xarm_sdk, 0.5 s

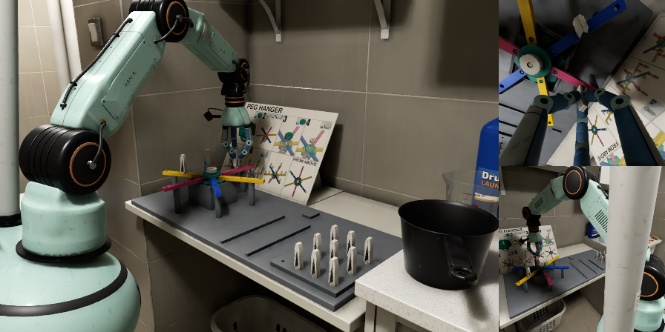R 537 184 149, 0 0 -100, 100 -4 0, 9, tips 0 -11 145, 11 7 145, -11 7 146. Base. Camera -288 -783 479, 65 71 -28, 73 -68 -2
arm.set_servo_cartesian([536.5, 183.9, 148.9, -179.8, -0.3, 87.9])
arm.set_gripper_position(51)
arm.move_thumb(0.0, -10.6, 145.1)
arm.move_index(11.0, 7.3, 145.5)
arm.move_middle(-10.8, 7.2, 145.6)
base.move(0.0, 0.0, 0.0)

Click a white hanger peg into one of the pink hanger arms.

arm.set_servo_cartesian([536.0, 184.3, 139.6, -179.5, -0.2, 87.9])
arm.set_gripper_position(0)
arm.move_thumb(0.0, 1.6, 139.0)
arm.move_index(-10.0, -1.0, 133.5)
arm.move_middle(10.1, -1.0, 133.6)
